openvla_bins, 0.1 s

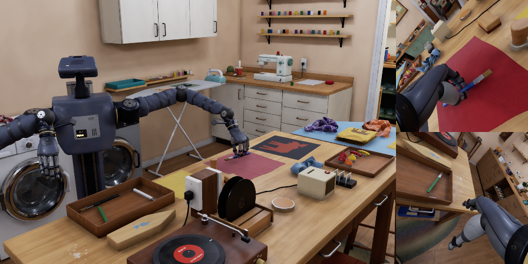R -563 154 1482, 2 95 30, 35 28 -90, 96, tips 15 -12 123, 21 106 124, 4 106 125, -13 107 122, -28 104 102. L 206 117 1938, 2 95 30, -59 -23 77, 10, tips 14 -33 124, 20 -58 125, 4 -58 125, -13 -56 122, -28 -55 110. Base. Camera 734, -2 -95 -30

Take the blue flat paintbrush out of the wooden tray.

128 128 128 128 128 128 255 128 128 128 128 128 128 128 128 128 128 128 128 128 128 128 128 131 129 128 125 127 0 128 128 128 128 128 128 128 128 128 128 128 128 128 128 128 128 128 128
